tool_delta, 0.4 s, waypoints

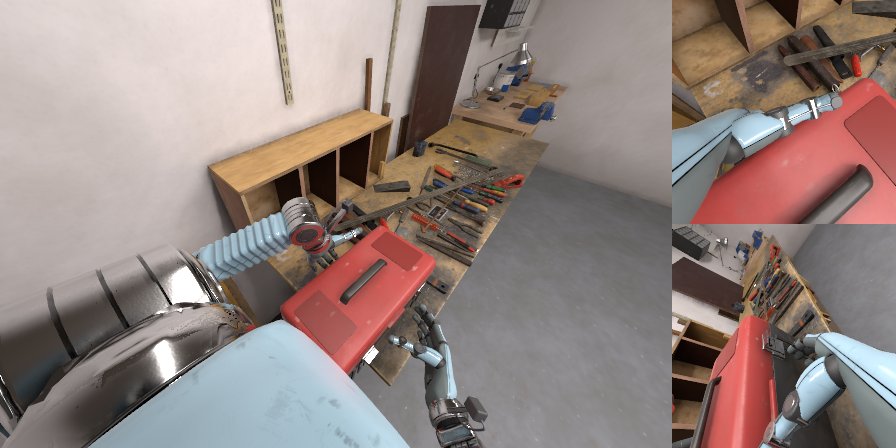R 166 552 209, -75 -2 66, 59 44 68, 108, tips 16 23 126, 26 183 111, 6 192 117, -14 184 111, -40 174 81. L 32 513 344, 70 61 -37, 28 -72 -64, 98, tips 110 -75 71, 27 -185 110, 6 -193 116, -15 -186 109, -42 -176 76. Camera 686, 0 71 71, 100 0 0

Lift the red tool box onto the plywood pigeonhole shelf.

R487502528500500494500i500500500m500500500 L489511511500500500499t500501500i500501500m500500500r500500500l500500500
